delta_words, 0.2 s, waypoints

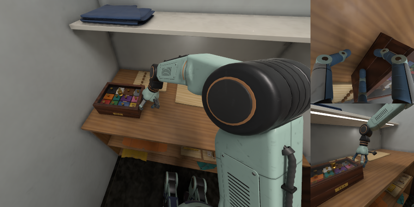R -56 515 403, -30 95 4, -94 -31 14, 64, tips 0 -40 147, 35 20 147, -34 21 146. Base. Camera 560, 0 78 63, 100 0 0

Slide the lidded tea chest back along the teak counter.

R left 25 away 12 tipaway 0 open 6i498507500m498508500 B500499500
